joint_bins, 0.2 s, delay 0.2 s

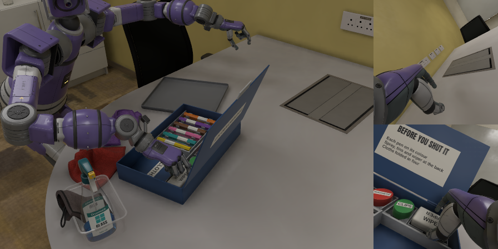R joints 100 66 -80 100 34 -42 73, 632 -316 62, 29 12 -95, 94 -21 26, 33, tips 16 14 124, 15 79 126, 6 45 63, -10 43 56. L joints 103 72 -68 87 45 -41 46, 661 474 168, 39 11 -92, -89 -24 -40, 27, tips 15 -18 125, 15 -76 126, 6 -44 74, -10 -40 66. Torso joints 317. Base. Camera 966 -1146 847, -28 78 -56, 95 32 -4

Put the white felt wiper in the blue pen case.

128 128 128 128 128 128 128 121 128 127 129 128 129 128 128 128 128 128 128 128 128 128 128 128 128 128 128 73 128 128 128 128 128 128 128 128 128 128 128 128 128 128 128 128
